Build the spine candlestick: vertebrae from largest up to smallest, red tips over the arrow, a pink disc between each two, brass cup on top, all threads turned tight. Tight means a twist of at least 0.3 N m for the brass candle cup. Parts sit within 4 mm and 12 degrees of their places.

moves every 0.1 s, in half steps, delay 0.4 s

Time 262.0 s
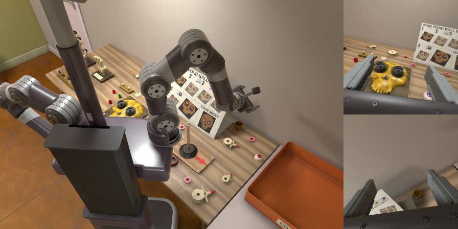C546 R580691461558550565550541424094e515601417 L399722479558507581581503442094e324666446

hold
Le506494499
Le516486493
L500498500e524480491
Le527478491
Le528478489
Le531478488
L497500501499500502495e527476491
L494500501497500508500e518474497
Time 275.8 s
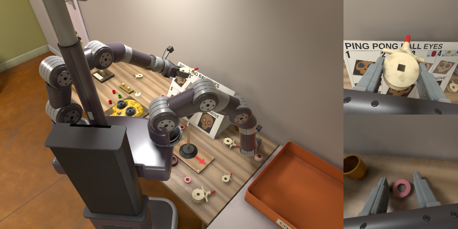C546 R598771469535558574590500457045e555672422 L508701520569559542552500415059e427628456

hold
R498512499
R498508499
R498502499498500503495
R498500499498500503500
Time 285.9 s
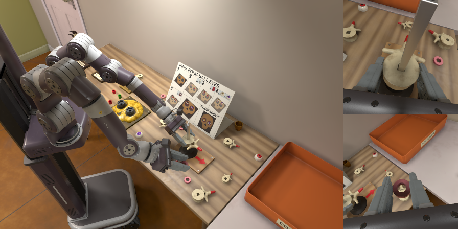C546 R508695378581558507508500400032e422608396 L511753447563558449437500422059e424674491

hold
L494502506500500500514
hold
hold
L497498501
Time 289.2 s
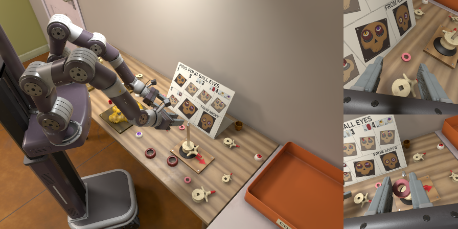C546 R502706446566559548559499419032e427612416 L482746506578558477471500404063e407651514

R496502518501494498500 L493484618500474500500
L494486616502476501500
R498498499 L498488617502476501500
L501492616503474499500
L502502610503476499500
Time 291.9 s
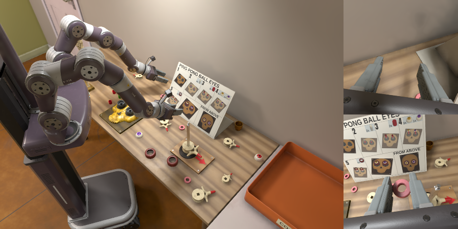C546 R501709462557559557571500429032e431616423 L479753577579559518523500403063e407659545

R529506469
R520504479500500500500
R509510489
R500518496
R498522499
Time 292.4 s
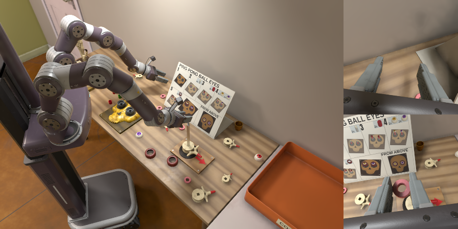C546 R512711452557559557570500429032e438620418 L480753577579559518523500403063e407659545

R498522499
R498512499
hold
hold
hold
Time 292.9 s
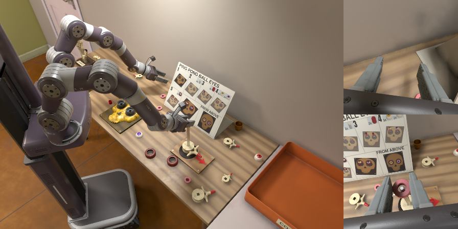C546 R514716450557559557571500429032e442624416 L479753577579559518523500403063e407659545

hold
R498516499
R498536499
R498560499
R498578499
R498590499
R498592499
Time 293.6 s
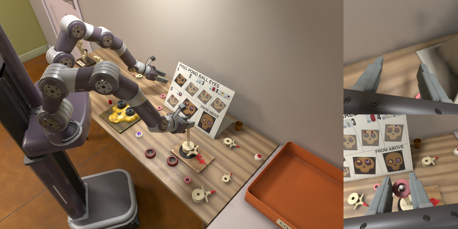C546 R514718451557559557571500429032e443626416 L479753577579559518523500403063e407659545

R497588498
R497580498
R497562498
R498542499
R498528499
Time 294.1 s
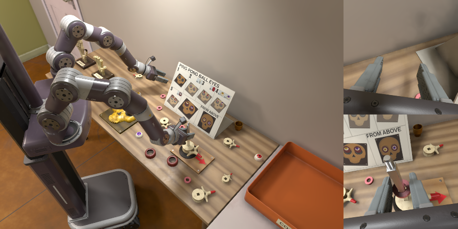C546 R514740451557559557571500430032e450644416 L479753577579559518523500403063e407659545

R497520498
hold
R497504498500502500513
hold
hold
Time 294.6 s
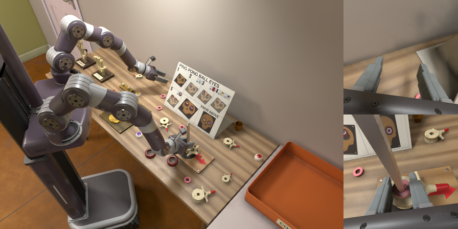C546 R514755451557559557571500430032e452658416 L479753577579559518523500403063e407659545

R502504497
hold
hold
R493494489
R481480477
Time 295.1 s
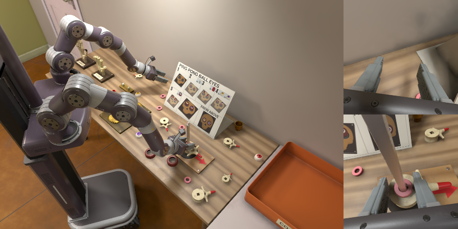C546 R514756451558558557571500429045e452659416 L479753577579559518523499403063e407659545

R470464465
R465456455
R476464440500502500500
R494480426502506501523
R512494409502510501500
R521504398500512500500
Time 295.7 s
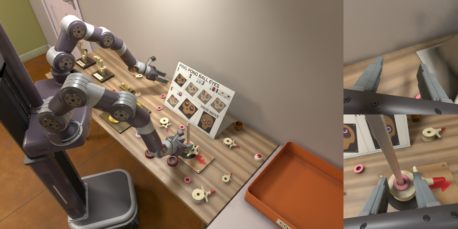C546 R510753446558559557570500429045e451654413 L480753577579559518522500403063e407659545

R525508395500512500500
R529510396500512500500
R531512397500512500500
R530514399499514502500
R528512406497512501500
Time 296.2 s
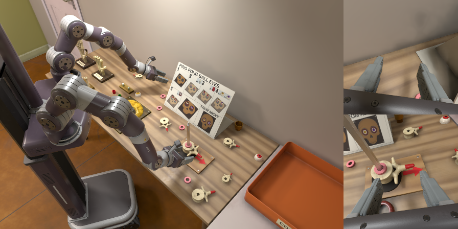C546 R510748425561559553566500424068e448651400 L480753577579559518522500403063e407659545

R525510419498510499500
R516506440500508500500
R510504461500506500500
R504500482498504499500
hold
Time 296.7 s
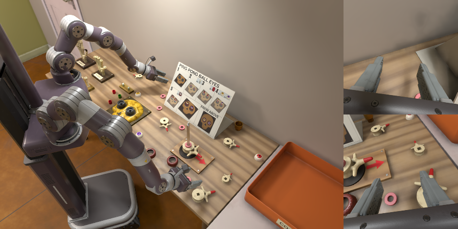C546 R518752397566559546557501418068e449658385 L480753577579559518523500403063e407659545

hold
hold
hold
hold
hold
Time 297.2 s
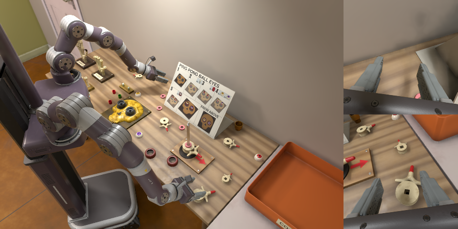C546 R521753388568559543553500415068e448661380 L480753577579559518523500403063e407659545

R499498502
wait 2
R497496501
hold
R500504500
R503518499500502500500
R505532496
R505544496500502500500
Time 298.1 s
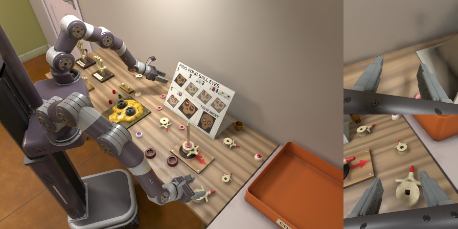C546 R521753388568559543553500415068e448661381 L480753577579559518523500403063e407659545

R505548496
R501542498
R498532499
R497522501
R497512501
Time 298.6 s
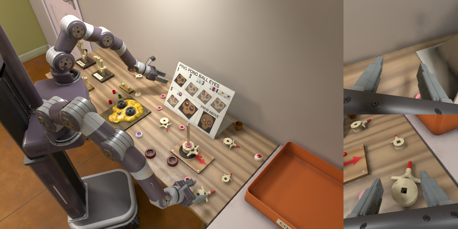C546 R523761387569559543552501415068e449668380 L480753577579559518523500403063e407659545

R497504501
hold
hold
R499498502500500500495
hold
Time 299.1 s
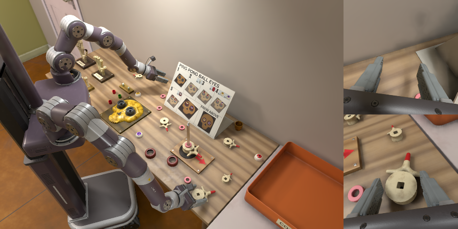C546 R523769387569559542552500415068e449677381 L480753577579559518523500403063e407659545

R498498499500500500495
hold
R497498501501500498495
hold
R497498501500500500495
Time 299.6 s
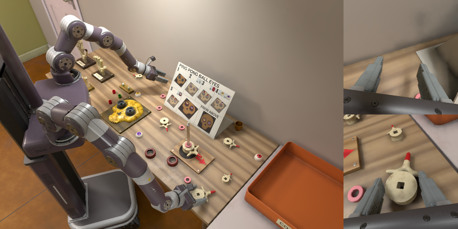C546 R523769387569559542552500415058e449677381 L480753577579559518523500403063e407659545

hold
R500488500
R500472500
R501452506499502502500
R504440517497504505500
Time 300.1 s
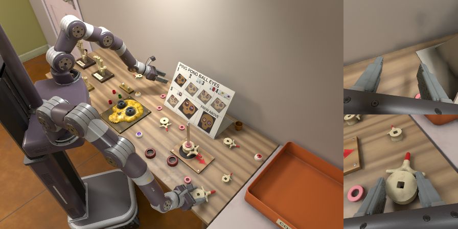C546 R523769387569559542552500415054e449677381 L480753577579559518523500403063e407659545

R517436534496506510500
R533436553494512513500
R543436567493518512500
R546438571490522508500
R544438572492524505500
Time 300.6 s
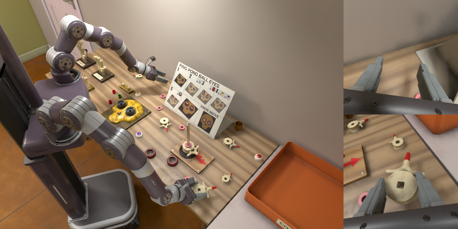C546 R524759389568561540550501413054e450667382 L480753577579559518523500403063e407659545

R543438574494526501500
R538438575496528500500
R530438577497530498500
R519440580498530499500
R506444581502528501500
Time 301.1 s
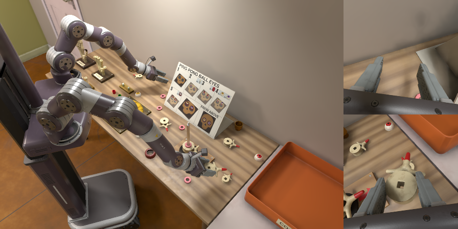C546 R536742407569569522532498405054e453649400 L480753577579559518523500403063e407659545

R493446583503528502500
R482446583501532503500
R474446583500534500500
R468450581499534497500
R461454582499534494500
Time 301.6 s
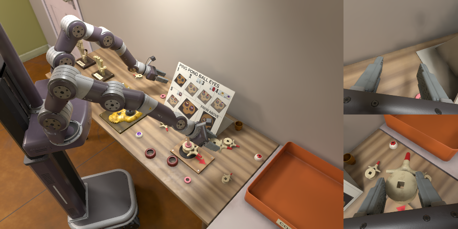C546 R542727430572570502505498400054e443649420 L480753577579559518523500403063e407659545

R458454582497532489500
R456458579497530486500
R453464568497526486500
R456470555497522486500
R468478537497516489500
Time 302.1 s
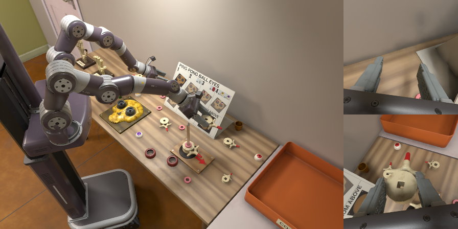C546 R533714453570568480474498403054e432653435 L480753577579559518523500403063e407659545

R481488519498508492500
R493494507
Re517454518
hold
R498498496
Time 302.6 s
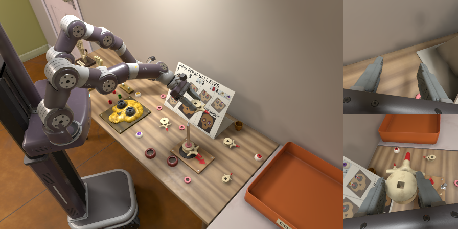C546 R522706469572560464455500411054e428652448 L479753577579559518523499403063e407659545

R498498496500502500500
hold
Re514460508
hold
hold
hold
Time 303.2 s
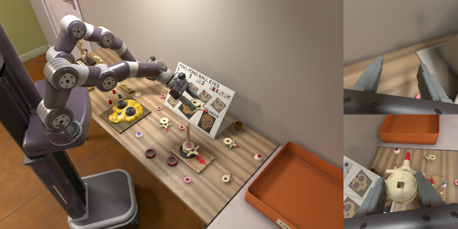C546 R521706469572559463454500411054e428649449 L479753577579559518523500403063e407659545

R499496494
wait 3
R492502483
R485504467
R478504449
R472506435
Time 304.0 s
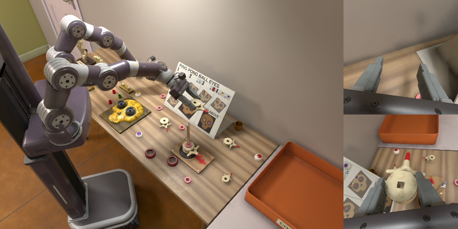C546 R522706469572559463454500411054e429649449 L479753577579559518523500403063e407659545

R469508429
R471508433
R478506449
R483504466499500502500
R492512483
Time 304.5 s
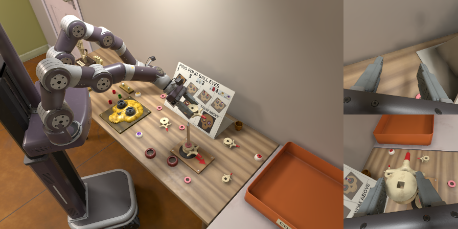C546 R518707459572559463455500411054e424646443 L479753577579559518522499403063e407659545

R497520493
R497522498
R497522498
R497512498
hold
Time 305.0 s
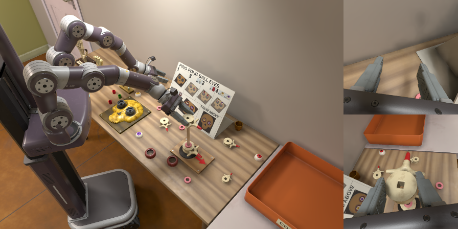C546 R513710448572559463455500411054e421640437 L479753577579559518523500403063e407659545

hold
hold
R498516496
R496534495
R493562496
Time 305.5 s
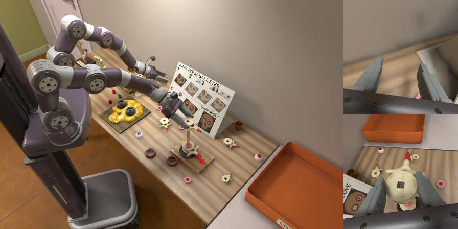C546 R513714448572559463455500411054e422642438 L480753577579559518523500403063e407659545

R493576496
R492586495
R492590495
R492588495
R492578495
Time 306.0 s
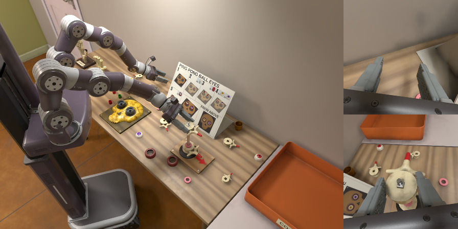C546 R513724448573558463455501411054e424647439 L480753577579559518523500403063e407659545

R492560495
R492540495
R492528495
R492520495
R492512495
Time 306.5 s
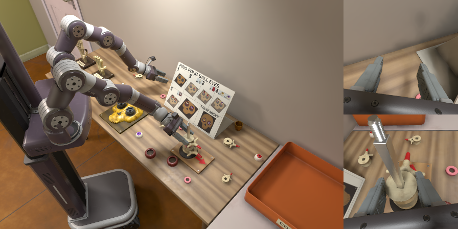C546 R513746448573558464455501411054e428663442 L480753577579559518523500403063e407659545

R492510495500500504514
hold
hold
hold
hold
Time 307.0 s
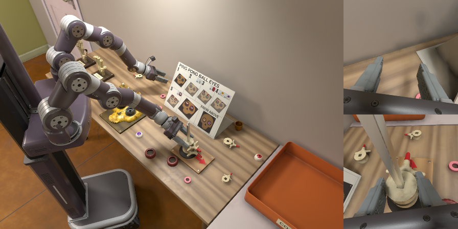C546 R513751448573558464455501411054e430668443 L479753577579559518523500403063e407659545

hold
hold
hold
R500498500
hold
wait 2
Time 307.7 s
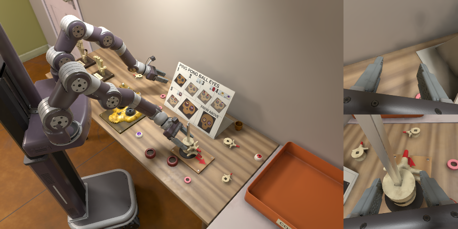C546 R513752448572559463455500411068e430668443 L479753577579559518523500403063e407659545

R486488503
R472474511
R460462515
R453460511
R451470491
R456486465500500500495
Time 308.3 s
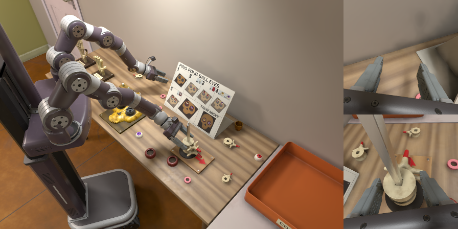C546 R512751448572559463455500411068e429667443 L480753577579559518523500403063e407659545

R464504433
R472516409499500502495
R485524399499498502500
R499528396500498500495
R516530399
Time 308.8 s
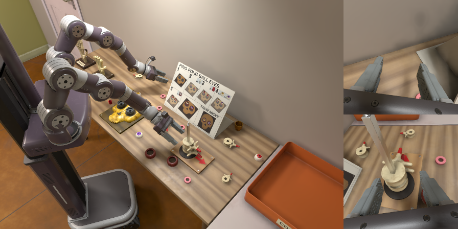C546 R500744448572559464455500411064e423656443 L479753577579559518523499403063e407659545

R533530405500500500495
R545526420
R550522435500498500497
R543514454
R529506469
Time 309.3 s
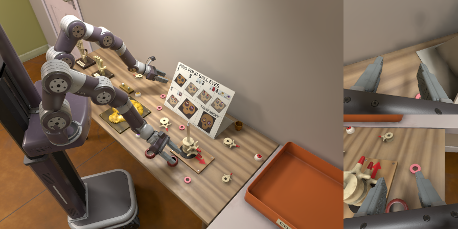C546 R499750422573559465457500410054e429654432 L479753577579559518523500403063e407659545

R514502485
hold
R500498500
hold
R500500500
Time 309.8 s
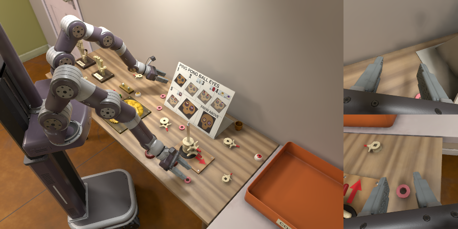C546 R510756406573559466458500409046e435660422 L480753577579559518523500403063e407659545

R502510501
R506524501e515524502
R506538501e521536504
R505544503499500497500
R503542502
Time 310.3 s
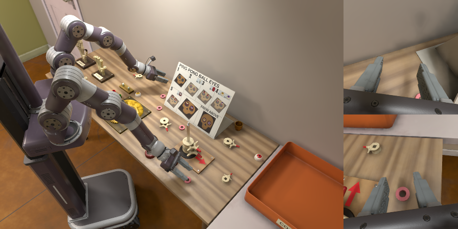C546 R511757406573559466458500409046e436661422 L479753577579559518523500403063e407659545

R502536501
R498528499
R496518500
R498508499
hold
